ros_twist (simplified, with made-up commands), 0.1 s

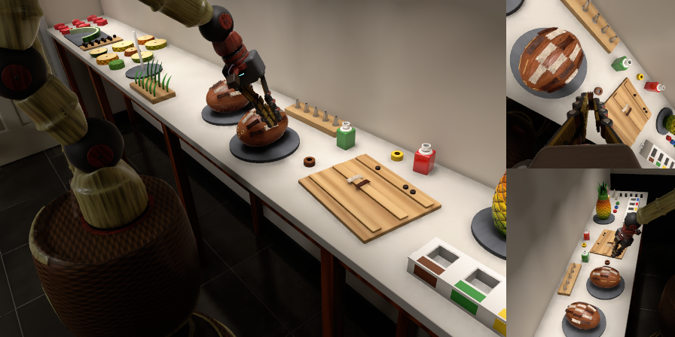R 478 -14 1000, 38 -15 -91, 72 -58 39, 11. Base. Camera 48 -921 1510, 30 77 -55, 90 -43 -11

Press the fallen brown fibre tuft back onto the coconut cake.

twist: {linear: {x: -0.069, y: 0.149, z: 0.039}, angular: {x: 0.00, y: -0.33, z: -0.61}}
gripper: {position: 0.009}
cmd_vel: {linear: {x: 0.000, y: 0.000}, angular: {z: 0.00}}
